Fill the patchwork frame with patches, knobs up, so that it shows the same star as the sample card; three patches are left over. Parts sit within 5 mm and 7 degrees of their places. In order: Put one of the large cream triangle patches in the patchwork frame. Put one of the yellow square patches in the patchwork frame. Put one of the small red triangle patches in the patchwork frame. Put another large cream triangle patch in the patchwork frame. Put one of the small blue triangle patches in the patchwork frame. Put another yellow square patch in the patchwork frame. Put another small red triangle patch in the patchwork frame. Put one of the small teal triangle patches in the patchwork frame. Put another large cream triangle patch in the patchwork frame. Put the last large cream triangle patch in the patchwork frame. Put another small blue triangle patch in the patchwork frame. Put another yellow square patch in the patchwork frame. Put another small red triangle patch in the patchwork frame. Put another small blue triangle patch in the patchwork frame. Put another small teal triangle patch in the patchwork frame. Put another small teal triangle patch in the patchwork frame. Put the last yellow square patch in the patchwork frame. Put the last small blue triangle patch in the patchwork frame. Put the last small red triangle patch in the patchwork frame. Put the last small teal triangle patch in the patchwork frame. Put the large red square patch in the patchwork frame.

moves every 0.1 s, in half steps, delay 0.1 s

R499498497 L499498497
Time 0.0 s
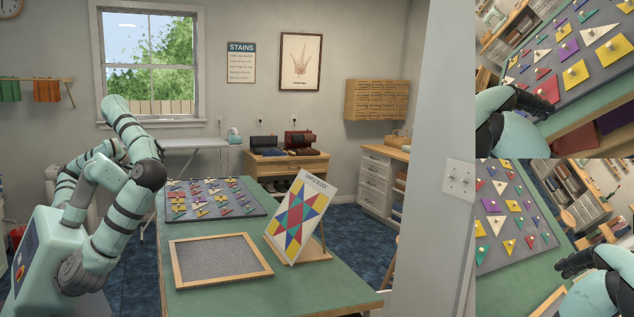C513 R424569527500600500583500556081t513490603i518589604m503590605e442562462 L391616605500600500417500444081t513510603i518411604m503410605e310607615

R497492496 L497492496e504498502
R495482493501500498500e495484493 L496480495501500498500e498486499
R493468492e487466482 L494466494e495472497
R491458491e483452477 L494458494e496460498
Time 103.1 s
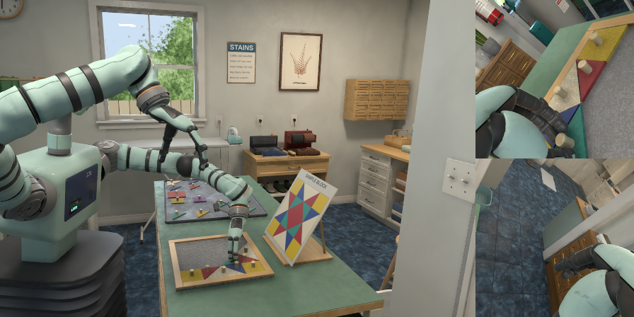C513 R472541414500600500591500459081t513490603i518589604m503590605e392524386 L498632485501600492504508600016t512474604i520445605m506446605e451581564

L497462503
L498464501
L498476501
hold
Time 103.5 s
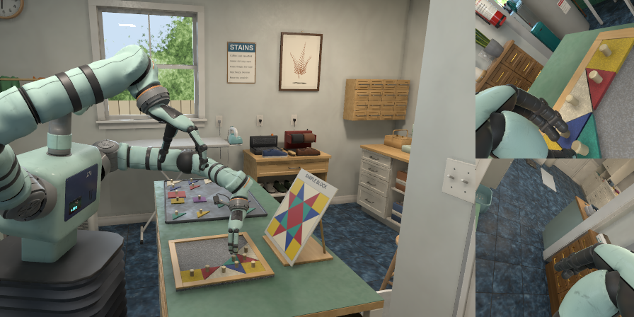C513 R472541414500600500591500459081t513490603i518589604m503590605e392524386 L498625485502600492504508600017t512475604i520445605m506445605e452577565

hold
hold
L493490519500494500500t500506500i500494500m500494500
L489482540500486500500t500508500i500492500m500493500
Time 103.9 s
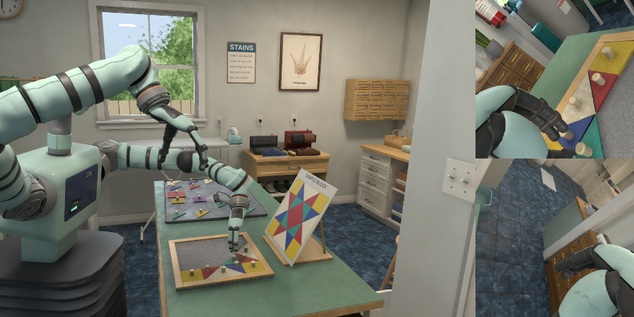C513 R473541414500600500591500459081t513490603i518589604m503590605e392524386 L498624486501600492503508600018t512475604i520445605m506445605e452577565

L486476573500476500500i500493500
L479478602500466500500e470460608
L475486618501460502500
L473492623501458502500
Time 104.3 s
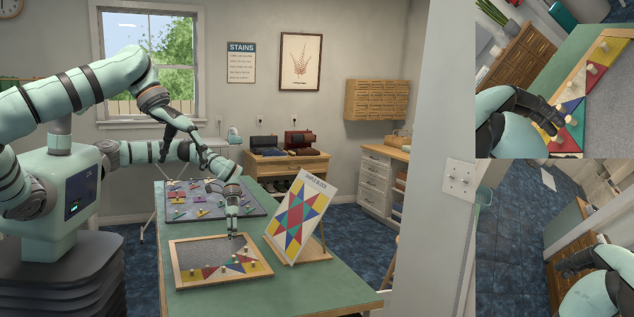C513 R472541414500600501591500459081t513490603i518589604m503590605e392524386 L495620503504600493482507598032t512483604i520438605m506438605e448571583

L475496624501458502500
L476498622501458502500
L476500622501458502500
L476498622501458502500e424470570
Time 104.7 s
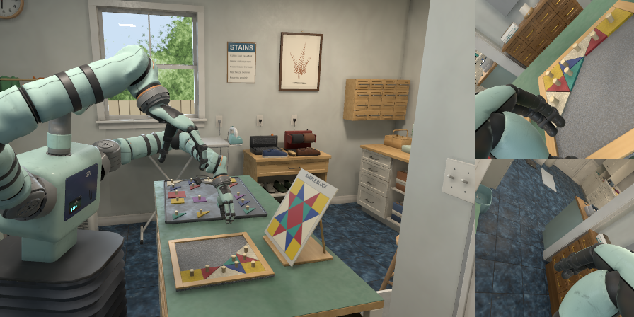C513 R472541414500600500591500459081t513490603i518589604m503590605e392524386 L490620530505600495451507587033t512483604i520438605m506438605e434563606

L476498622501456502500e423472559
L476498622501456502500e421474551
L476498622503458503500e421478544
L476498622503458503500
